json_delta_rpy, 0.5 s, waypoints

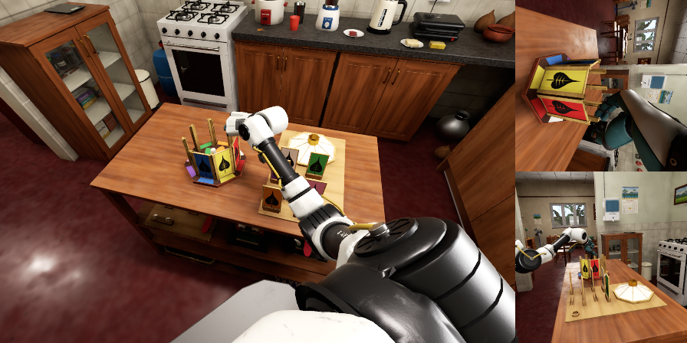R 612 -362 1000, 57 -42 -71, 60 80 1, 23, tips 15 28 124, 24 66 125, 6 66 126, -10 40 63, -22 39 59. Base. Head -35 50. Camera 55 -48 1542, 52 -37 -77, -58 -82 0

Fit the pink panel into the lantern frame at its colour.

{"arm": {"position": {"x": -97.9, "y": -37.7, "z": -5.7}, "rotation": {"roll": 3.3, "pitch": 10.4, "yaw": 31.5}, "thumb": {"thumb_x": 0.1, "thumb_y": -0.5, "thumb_z": 0.2}, "index": {"index_x": 0.0, "index_y": 0.8, "index_z": 0.1}, "middle": {"middle_x": 0.0, "middle_y": -0.1, "middle_z": 0.0}, "ring": {"ring_x": 0.0, "ring_y": 0.0, "ring_z": 2.5}, "little": {"little_x": 0.4, "little_y": 0.0, "little_z": 0.3}}, "base": {"forward": -0.1, "left": -0.1, "turn_left": 0.0}}
